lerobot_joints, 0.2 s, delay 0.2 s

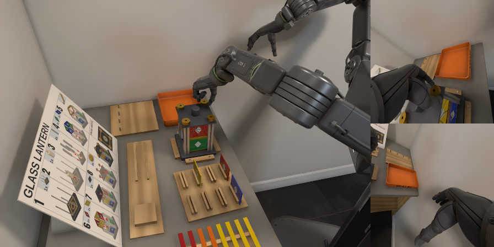R joints 11 124 13 132 97 -67 68, 400 -309 250, 0 0 -100, 95 -32 0, 81, tips 13 -10 103, 18 89 104, 3 90 105, -11 90 102, -24 88 86. L joints 122 9 -117 86 90 -52 63, 569 -61 165, 0 0 -100, -95 31 0, 15, tips 13 -20 104, 12 -59 105, 6 -36 63, -8 -34 55, -18 -33 50. Torso joints 657. Base. Camera 450 691 695, 19 -75 -64, -97 -23 -1
{"right_j1.pos": 11.0, "right_j2.pos": 124.5, "right_j3.pos": 12.6, "right_j4.pos": 131.6, "right_j5.pos": 97.3, "right_j6.pos": -67.0, "right_j7.pos": 67.6, "right_grip.pos": 100, "right_thumb_x.pos": 12.6, "right_thumb_y.pos": -10.4, "right_thumb_z.pos": 103.3, "right_index_x.pos": 17.7, "right_index_y.pos": 89.0, "right_index_z.pos": 104.3, "right_middle_x.pos": 3.3, "right_middle_y.pos": 89.6, "right_middle_z.pos": 105.3, "right_ring_x.pos": -10.5, "right_ring_y.pos": 89.9, "right_ring_z.pos": 102.2, "right_little_x.pos": -23.7, "right_little_y.pos": 87.8, "right_little_z.pos": 85.8, "left_j1.pos": 121.9, "left_j2.pos": 8.6, "left_j3.pos": -116.6, "left_j4.pos": 86.4, "left_j5.pos": 90.2, "left_j6.pos": -52.1, "left_j7.pos": 63.1, "left_grip.pos": 19, "left_thumb_x.pos": 12.7, "left_thumb_y.pos": -20.0, "left_thumb_z.pos": 104.2, "left_index_x.pos": 12.5, "left_index_y.pos": -59.2, "left_index_z.pos": 105.2, "left_middle_x.pos": 5.7, "left_middle_y.pos": -36.1, "left_middle_z.pos": 62.6, "left_ring_x.pos": -7.9, "left_ring_y.pos": -34.1, "left_ring_z.pos": 55.1, "left_little_x.pos": -17.8, "left_little_y.pos": -32.6, "left_little_z.pos": 49.7, "t1.pos": 656.5, "forward.pos": 0.0, "left.pos": 0.0, "turn_left.pos": 0.0}

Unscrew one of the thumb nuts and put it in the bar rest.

{"right_j1.pos": 11.0, "right_j2.pos": 124.5, "right_j3.pos": 12.6, "right_j4.pos": 131.6, "right_j5.pos": 97.4, "right_j6.pos": -67.0, "right_j7.pos": 67.6, "right_grip.pos": 100, "right_thumb_x.pos": 12.5, "right_thumb_y.pos": -10.3, "right_thumb_z.pos": 103.3, "right_index_x.pos": 17.8, "right_index_y.pos": 89.0, "right_index_z.pos": 104.3, "right_middle_x.pos": 3.3, "right_middle_y.pos": 89.6, "right_middle_z.pos": 105.3, "right_ring_x.pos": -10.6, "right_ring_y.pos": 89.9, "right_ring_z.pos": 102.2, "right_little_x.pos": -23.7, "right_little_y.pos": 87.8, "right_little_z.pos": 85.8, "left_j1.pos": 122.0, "left_j2.pos": 8.6, "left_j3.pos": -116.6, "left_j4.pos": 86.4, "left_j5.pos": 90.2, "left_j6.pos": -52.1, "left_j7.pos": 63.1, "left_grip.pos": 11, "left_thumb_x.pos": 12.7, "left_thumb_y.pos": -24.0, "left_thumb_z.pos": 104.2, "left_index_x.pos": 12.5, "left_index_y.pos": -54.2, "left_index_z.pos": 105.2, "left_middle_x.pos": 5.6, "left_middle_y.pos": -36.1, "left_middle_z.pos": 62.7, "left_ring_x.pos": -7.9, "left_ring_y.pos": -34.4, "left_ring_z.pos": 54.6, "left_little_x.pos": -17.5, "left_little_y.pos": -32.6, "left_little_z.pos": 49.1, "t1.pos": 656.5, "forward.pos": 0.1, "left.pos": -0.1, "turn_left.pos": 0.0}
